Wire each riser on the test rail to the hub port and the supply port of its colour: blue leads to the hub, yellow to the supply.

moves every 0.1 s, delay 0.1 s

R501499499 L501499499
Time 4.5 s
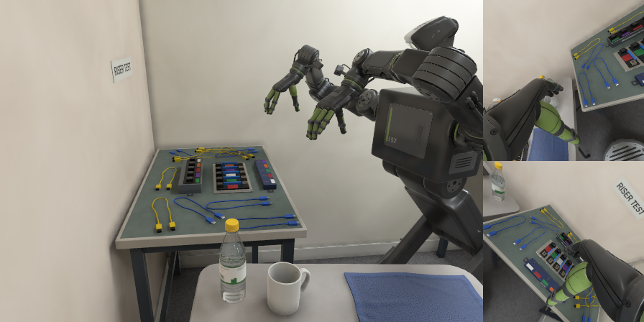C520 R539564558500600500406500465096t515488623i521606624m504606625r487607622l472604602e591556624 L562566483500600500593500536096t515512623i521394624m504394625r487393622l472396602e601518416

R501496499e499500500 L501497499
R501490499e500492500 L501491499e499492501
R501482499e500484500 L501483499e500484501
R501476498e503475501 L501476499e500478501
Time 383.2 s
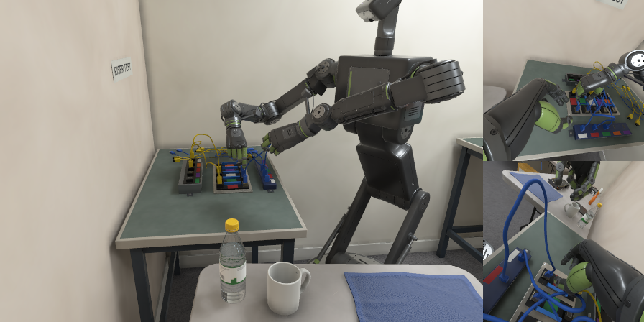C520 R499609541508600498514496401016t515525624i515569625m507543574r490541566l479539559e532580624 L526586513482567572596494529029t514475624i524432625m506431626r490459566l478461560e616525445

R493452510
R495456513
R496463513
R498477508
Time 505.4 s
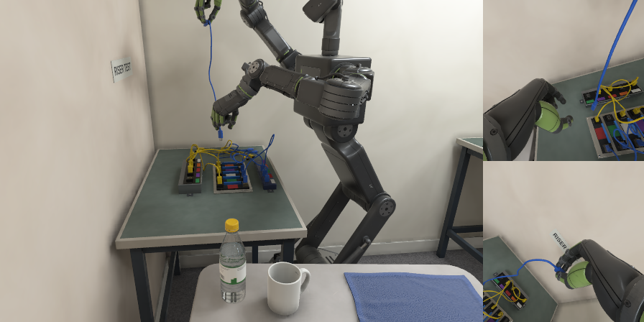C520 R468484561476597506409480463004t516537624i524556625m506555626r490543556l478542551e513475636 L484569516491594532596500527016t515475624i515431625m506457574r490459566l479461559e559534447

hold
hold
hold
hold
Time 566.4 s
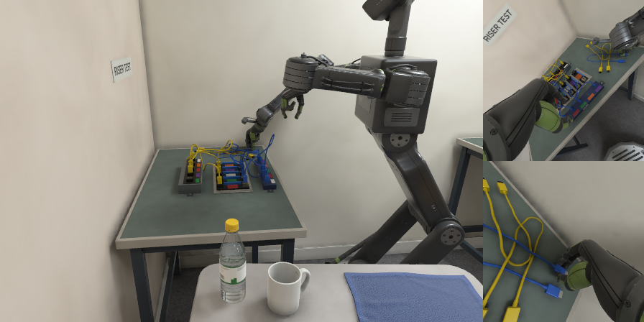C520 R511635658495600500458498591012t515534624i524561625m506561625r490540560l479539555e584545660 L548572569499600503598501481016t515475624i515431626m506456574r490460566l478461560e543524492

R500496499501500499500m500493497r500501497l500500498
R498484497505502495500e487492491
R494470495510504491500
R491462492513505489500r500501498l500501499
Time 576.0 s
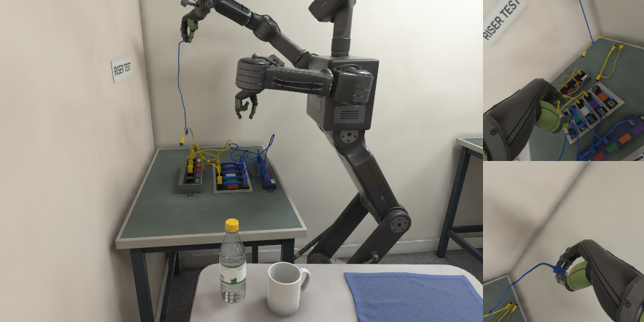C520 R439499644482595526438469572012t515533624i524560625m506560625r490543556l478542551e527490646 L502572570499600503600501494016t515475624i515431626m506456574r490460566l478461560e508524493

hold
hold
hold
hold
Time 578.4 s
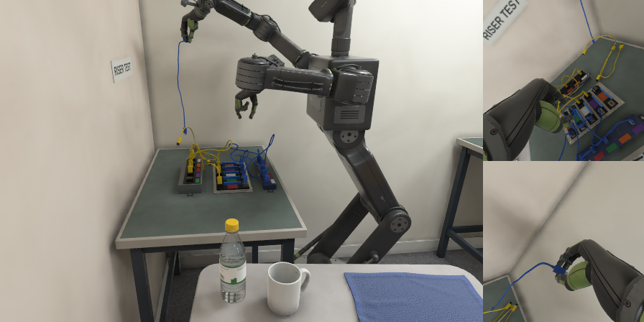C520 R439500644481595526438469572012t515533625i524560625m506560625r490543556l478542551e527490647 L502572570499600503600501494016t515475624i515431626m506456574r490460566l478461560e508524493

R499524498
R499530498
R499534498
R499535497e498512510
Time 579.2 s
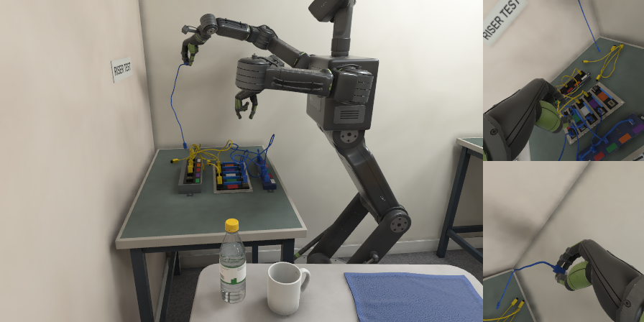C520 R439527643481595526438468572012t515533625i524560625m506560625r490543556l478542551e527500656 L502572570499600503600501494016t515475624i515431626m506456574r490460566l478461560e508524493

R522523499e508509516 L501499499
R527521500e511509518
R529520500e512508517
R528518499
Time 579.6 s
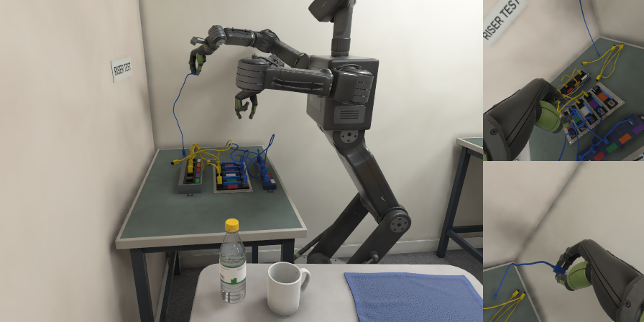C520 R449537643481595525438468572012t515533625i524560625m506560625r490543556l478542551e532504664 L502572570499600503600501494016t515475624i515431626m506456574r490460566l478461560e508524493

R522513499
R515508499
R508504499
R504501499
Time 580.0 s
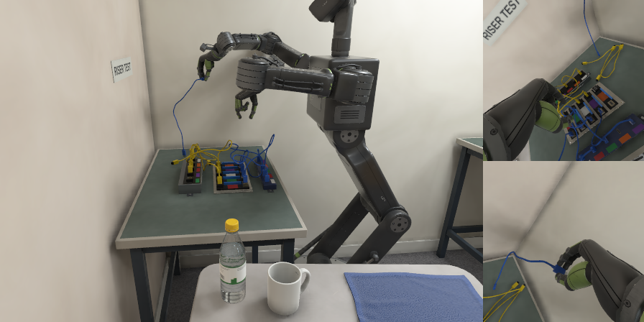C520 R455542643481595525438468572012t515533625i524560625m506560625r490543556l478542551e535506668 L502572570499600503600501494016t515475624i515431626m506456574r490460566l478461560e508524493

hold
hold
hold
R491492500 L498498497501501500500
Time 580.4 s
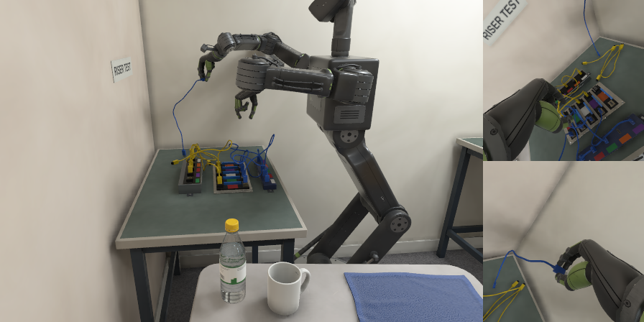C520 R455542643481595525438469572012t515533625i524560625m506560625r490543556l478542551e535506668 L502572570499600503600501494016t515475624i515431626m506456574r490460566l478461560e508524493

R479485502 L493498494502502500500
R471480502 L487499490503504499500
R468479502 L481499487504506498500
R471477502 L475497483506508498500
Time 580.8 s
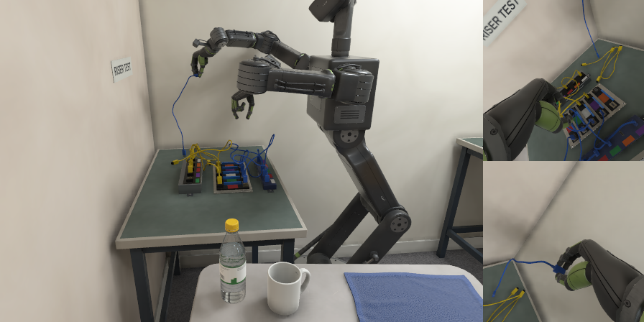C520 R444535645482595525438469572012t515533625i524560625m506560625r490543556l478542551e530504662 L497572567501600506599500489016t515475624i515431626m506456574r490460566l478461560e509526485

R477476502e490490482 L472497481507509498500
R487474502501497502500 L470497480507509498500
R496471503502494503500 L468497480508510498500
R500465503503493503500e503498502 L467497479508510498500e514511468
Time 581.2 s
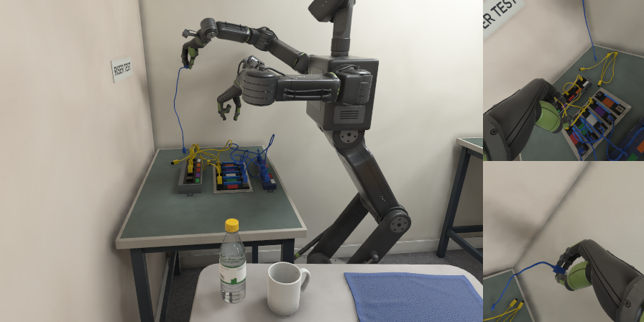C520 R437524646480594526435467569012t515533625i524560625m506560625r490543556l478542551e528500658 L483571559506598516597498475016t515475624i515431626m506456574r490460566l478461560e514532468

R501459501503493503500e506488498 L466498479508510498500e513509474
R502453498502493503500e508482494 L467497479508510499500
R504448495502493504500e507482493 L469498480507509499500
R507446493503493504500e506484492 L474498482506508499500
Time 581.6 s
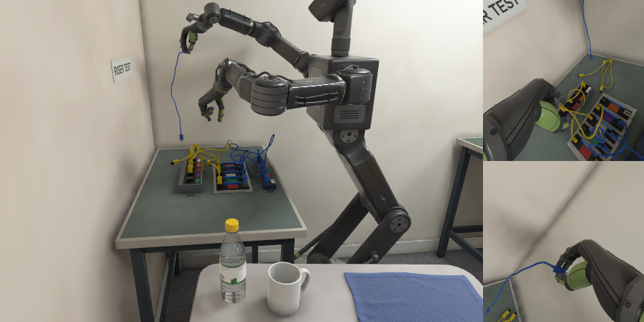C520 R437505646473593527430462560012t515533625i524560625m506560625r490543556l478542551e531494656 L469571550512596525592499461016t515475624i515431626m506456574r490460566l478461560e519536460

R510445491503492503500e506482490 L478497486505507499500
R512448490502492503500e506483489 L485498490504505499500
R512451489502493503500e506484488 L491499494503503499500
R511459489502493503500e505487490 L497499497
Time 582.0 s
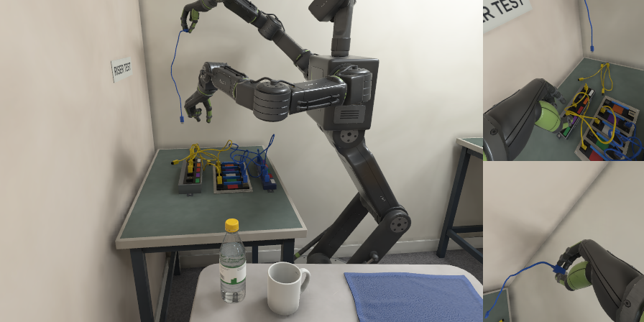C520 R441483642466590526425457551012t515533625i524560625m506560625r490543556l478542551e534487652 L462571546516594530589500454016t515475624i515431626m506456574r490460566l478461560e519538458

R511468489502493504500e506490495
R518482480502493504500
R525494469502493503500
R529499463502493503500
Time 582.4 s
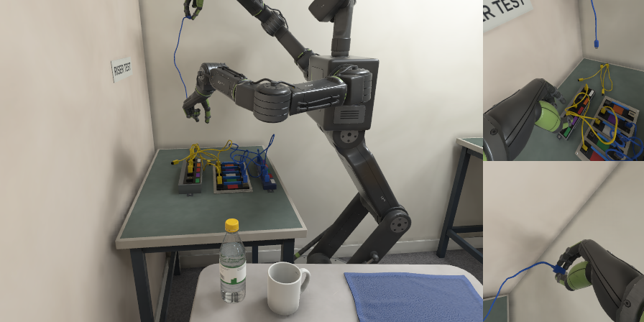C520 R447475634459588525423452542012t515533625i524560625m506560625r490543556l478542551e538484653 L461570546516594530589500454016t515475624i515431626m506456574r490460566l478461560e519538458

R530499463501493503500
R529499463501493503500t503516495i498493498
R528500462501493503500e507493499
R529500462501493503500
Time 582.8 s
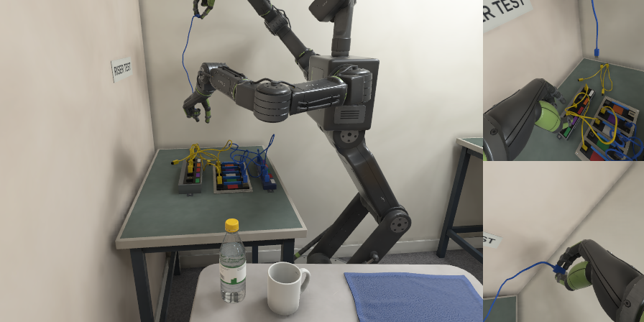C520 R459475618452585522421447532012t516533624i523561625m506560625r490543556l478542551e542482655 L461570546516594530589500454016t515475624i515431626m506456574r490460566l478461560e519538458

R529499462501494502500
R530499462501496501500
R531500460
R532499460t501515495e503484478
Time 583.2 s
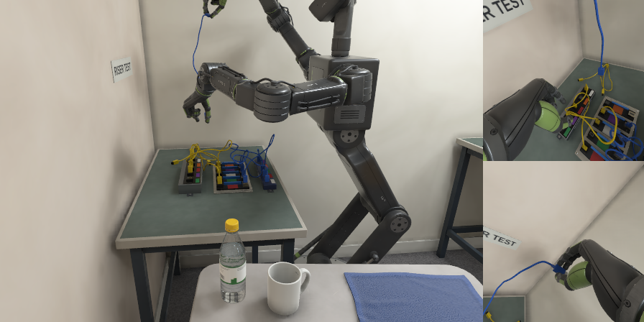C520 R471475601449583520421445527012t516534624i523561625m506560625r490543556l478542551e543478650 L461570546516594530589500454016t515475624i515431626m506456574r490460566l478461560e519538458

R530499463e504483477
R519499477
R508499492 L501499500
hold
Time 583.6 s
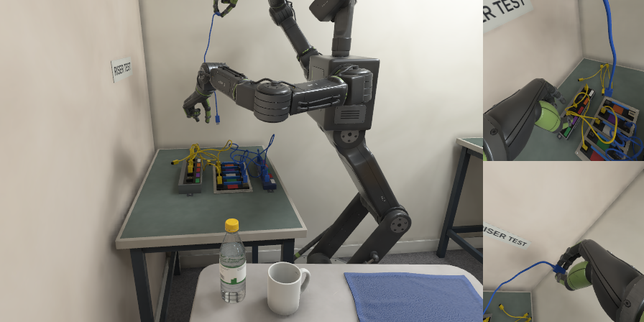C520 R479475590449583520421445527012t516534624i523561625m506560625r490543556l478542551e544473644 L462570545516594531589500454016t515475624i515431626m506456574r490460566l478461560e519538458

hold
hold
hold
R502498500 L502498500
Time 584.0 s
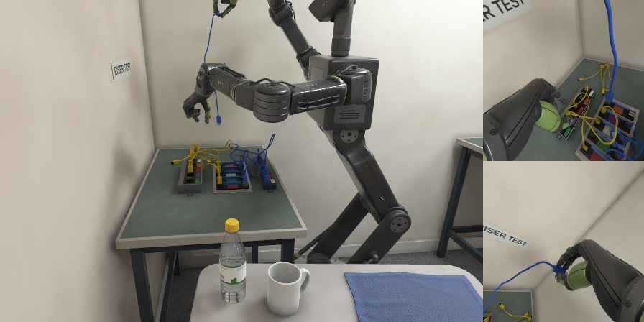C520 R479475591449584520421445527012t516534624i523561625m506560625r490543556l478542551e544473644 L461571546516594530589500454016t515475624i515431626m506456574r490460566l478461560e519538459

L502498500
hold
R501499501
hold
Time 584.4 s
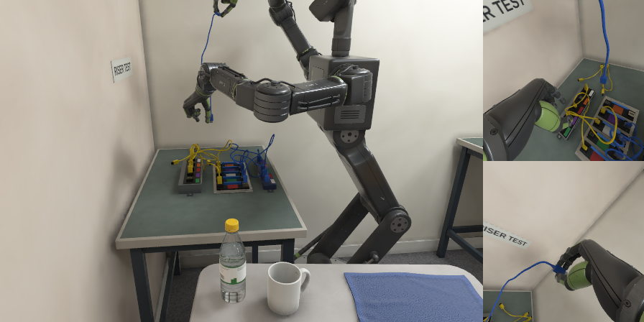C520 R479475591449584520421445527012t516534624i523561625m506560625r490543556l478542551e544473644 L462570546516594530589500454016t515475624i515431626m506456574r490460566l478461560e519538459

hold
hold
hold
hold
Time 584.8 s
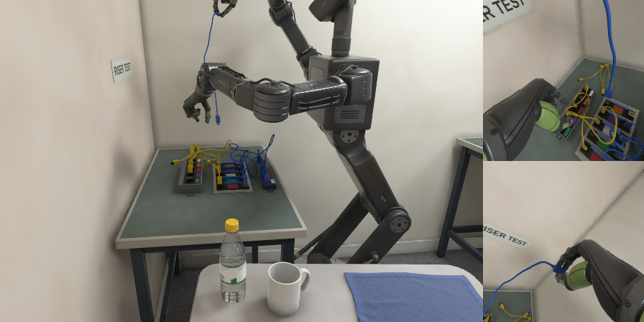C520 R479475591449584520421445527012t516534624i523561625m506560625r490543556l478542551e544473645 L462570546516594530589500454016t515475624i515431626m506456574r490460566l478461560e519538459

hold
hold
hold
Rt500514495i499492497m501494497
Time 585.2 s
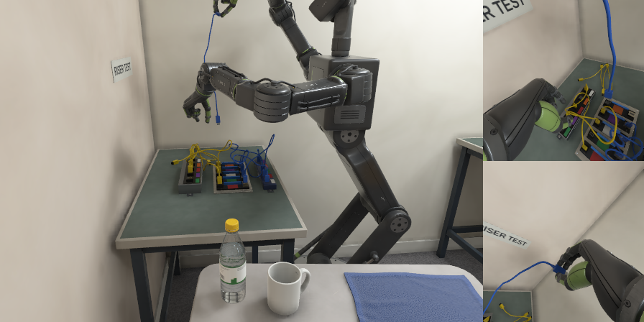C520 R479475591449584520421445527012t516534624i523561625m506560625r490543556l478542551e544473645 L462570546516594530589500454016t515475624i515431626m506456574r490460566l478461560e519538459

hold
hold
hold
hold
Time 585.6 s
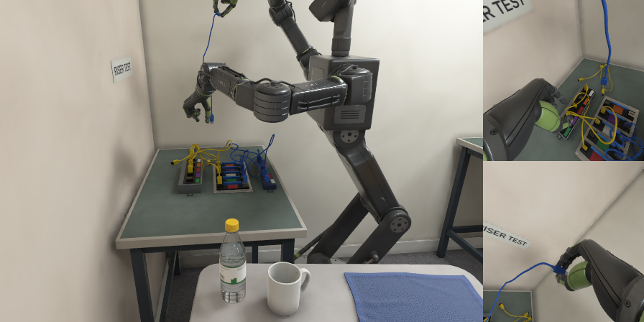C520 R479475591449584520421445527012t514533624i523560625m507561625r490543556l478542551e544473645 L462570546516594530589500454016t515475624i515431626m506456574r490460566l478461560e519538459

hold
hold
hold
Rt502515495m499494498
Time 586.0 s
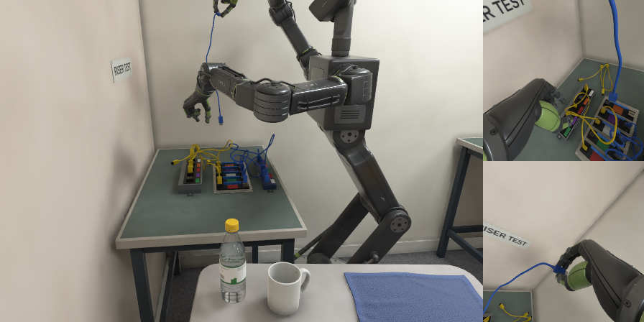C520 R479475591449584520421445527012t514533624i523560625m507561625r490543556l478542551e544473645 L462570546516594530589500454016t515475624i515431626m506456574r490460566l478461560e519538459

hold
hold
hold
hold
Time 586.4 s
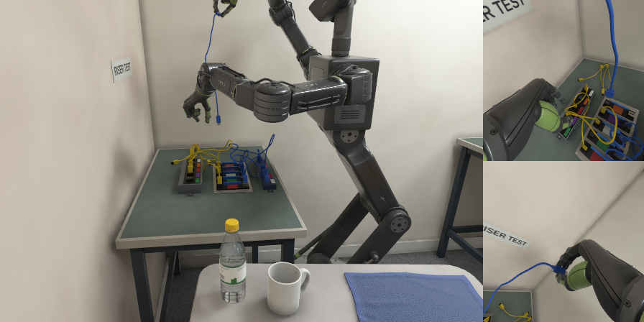C520 R479475591449584520421445527012t514533624i523560625m507561625r490543556l478542551e544473645 L462570546516594530589500454016t515475624i515431626m506456574r490460566l478461560e519538459

hold
hold
Rt503515495i499493498m499493497
hold
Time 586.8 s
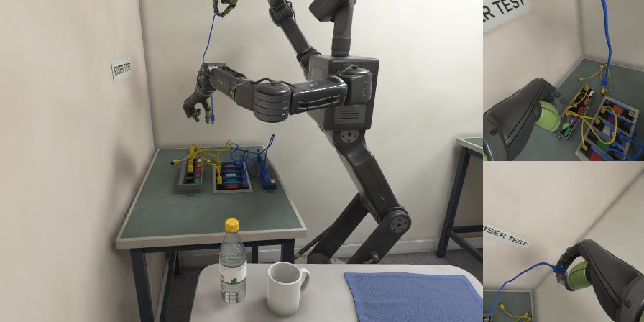C520 R479475591449584520421445527012t515533624i523560625m507561625r490543556l478542551e544473645 L462570546516594530589500454016t515475624i515431626m506456574r490460566l478461560e519538459

hold
hold
hold
hold
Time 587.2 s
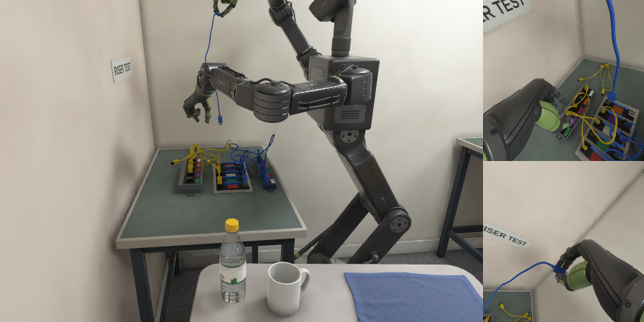C520 R479475591449584520421445527012t515534624i523561625m506561625r490543556l478542551e544473645 L462570546516594530589500454016t515475624i515431626m506456574r490460566l478461560e519538459

hold
hold
hold
hold
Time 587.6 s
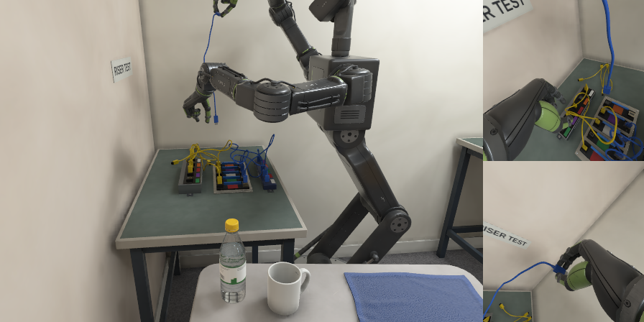C520 R479475591449584520421445527012t515534624i523561625m506561625r490543556l478542551e544473645 L462570546516594530589500454016t515475624i515431626m506456574r490460566l478461560e519538459

hold
hold
hold
hold
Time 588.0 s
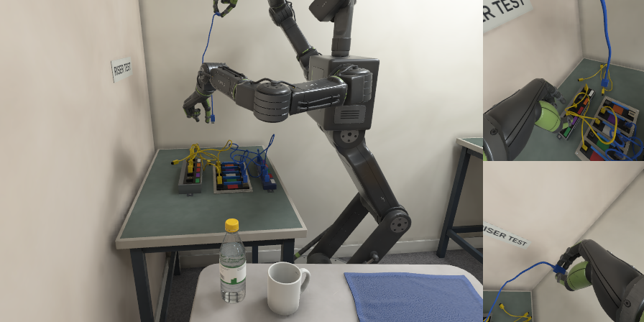C520 R479475591449584520421445527012t515534624i523561625m506561625r490543556l478542551e544473645 L462570546516594530589500454016t515475624i515431626m506456574r490460566l478461560e519538459

hold
hold
hold
hold
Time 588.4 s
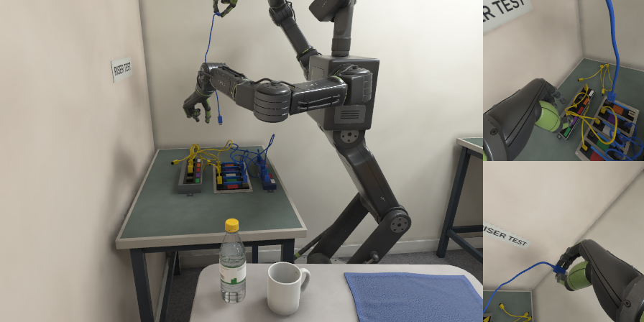C520 R479475591449584520421445527012t515534624i523561625m506561625r490543556l478542551e544473645 L462570546516594530589500454016t515475624i515431626m506456574r490460566l478461560e519538459

hold
hold
hold
hold
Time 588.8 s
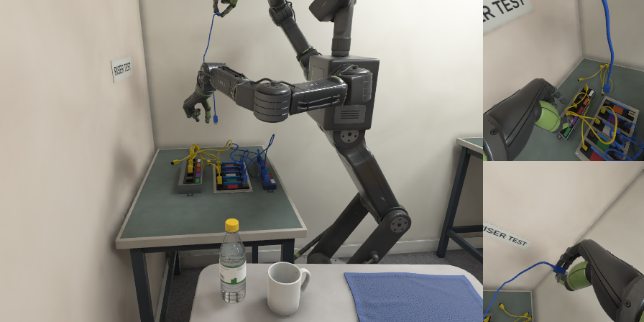C520 R479475591449584520421445527012t515534624i523561625m506561625r490543556l478542551e544473645 L462570546516594530589500454016t515475624i515431626m506456574r490460566l478461560e519538459

hold
hold
hold
hold
